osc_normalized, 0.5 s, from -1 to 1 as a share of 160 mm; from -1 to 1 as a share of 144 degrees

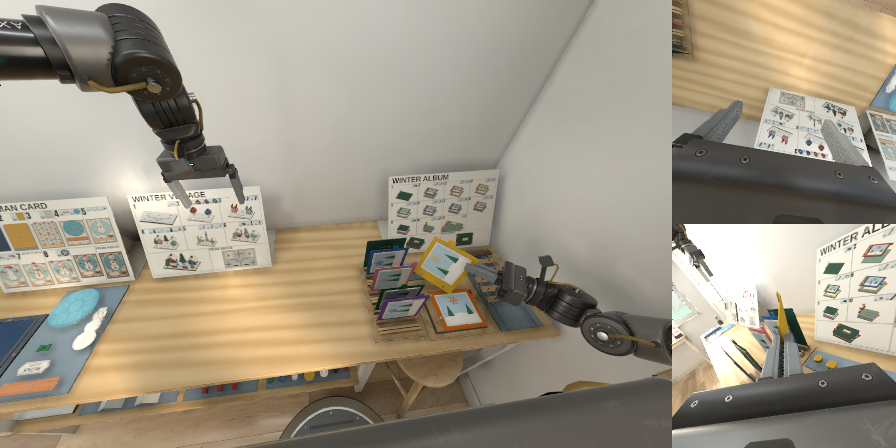R 426 -420 188, 67 74 -10, 72 -67 -20, 4. L 563 220 379, 0 0 -100, 0 100 0, 110. Base. Camera 130 -10 713, 69 -9 -72, -12 -99 0

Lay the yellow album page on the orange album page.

[-0.126, -0.233, -0.128, 0.166, 0.081, -0.094, 1.00, 0.000, 0.000, 0.000, 0.000, 0.000, 0.000, -1.00, 0.000, 0.000, 0.000]
